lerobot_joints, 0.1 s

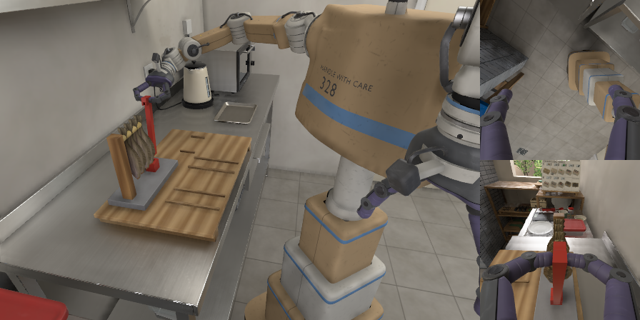R joints 65 83 -82 82 -10 48 158, 479 -431 1197, 62 73 -30, 76 -64 1, 10, tips 0 -14 130, 0 13 130. L joints -25 137 43 117 -74 40 -119, 321 345 1268, 0 0 -100, 0 -100 0, 126, tips 0 75 146, 0 -74 147. Torso joints 671. Base. Camera 601 453 1531, -38 -75 -54, -89 45 1
{"right_j1.pos": 65.3, "right_j2.pos": 82.8, "right_j3.pos": -82.3, "right_j4.pos": 81.5, "right_j5.pos": -10.3, "right_j6.pos": 47.8, "right_j7.pos": 158.1, "right_grip.pos": 8, "right_thumb_x.pos": 0.0, "right_thumb_y.pos": -14.3, "right_thumb_z.pos": 129.6, "right_index_x.pos": 0.0, "right_index_y.pos": 12.8, "right_index_z.pos": 130.3, "left_j1.pos": -24.9, "left_j2.pos": 137.4, "left_j3.pos": 42.6, "left_j4.pos": 117.2, "left_j5.pos": -73.9, "left_j6.pos": 39.8, "left_j7.pos": -119.1, "left_grip.pos": 100, "left_thumb_x.pos": 0.0, "left_thumb_y.pos": 74.5, "left_thumb_z.pos": 146.0, "left_index_x.pos": 0.0, "left_index_y.pos": -74.0, "left_index_z.pos": 146.6, "t1.pos": 671.4, "forward.pos": 0.0, "left.pos": 0.0, "turn_left.pos": 0.0}

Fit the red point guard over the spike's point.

{"right_j1.pos": 70.3, "right_j2.pos": 79.9, "right_j3.pos": -82.0, "right_j4.pos": 83.0, "right_j5.pos": -20.3, "right_j6.pos": 41.8, "right_j7.pos": 155.4, "right_grip.pos": 0, "right_thumb_x.pos": 0.0, "right_thumb_y.pos": -1.9, "right_thumb_z.pos": 122.1, "right_index_x.pos": 0.0, "right_index_y.pos": -6.8, "right_index_z.pos": 117.8, "left_j1.pos": -24.9, "left_j2.pos": 137.4, "left_j3.pos": 42.7, "left_j4.pos": 117.2, "left_j5.pos": -73.9, "left_j6.pos": 39.9, "left_j7.pos": -119.1, "left_grip.pos": 100, "left_thumb_x.pos": 0.0, "left_thumb_y.pos": 74.5, "left_thumb_z.pos": 146.0, "left_index_x.pos": 0.0, "left_index_y.pos": -74.0, "left_index_z.pos": 146.6, "t1.pos": 671.4, "forward.pos": 0.0, "left.pos": 0.0, "turn_left.pos": 0.0}
